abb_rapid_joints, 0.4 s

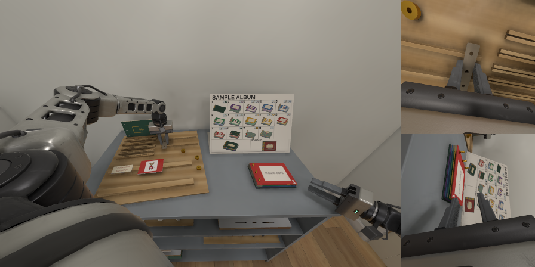R joints 70 23 -121 35 25 72 135, 570 -101 71, 12 98 -15, -14 17 98, 36. L joints 85 71 -112 65 100 -65 38, 423 549 32, 0 0 -100, -71 70 0, 22. Torso joints 471. Base. Camera 108 53 508, 63 49 -60, 62 -79 0
T_ROB_R: MoveAbsJ [70.0,23.1,-120.9,34.5,25.2,72.2,135.2], vmax, fine, tool0;
T_ROB_R: g_MoveTo 36.3;
T_ROB_L: MoveAbsJ [85.1,70.6,-111.9,65.4,100.0,-65.5,38.5], vmax, fine, tool0;
T_ROB_L: g_MoveTo 21.5;
Set_torso [471.3];
Set_base [0.0,0.0,0.0];

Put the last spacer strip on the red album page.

T_ROB_R: MoveAbsJ [70.0,23.2,-120.9,34.6,25.2,72.2,135.2], vmax, fine, tool0;
T_ROB_L: MoveAbsJ [87.2,71.9,-111.2,67.4,98.7,-67.8,39.5], vmax, fine, tool0;
T_ROB_L: g_MoveTo 17.6;
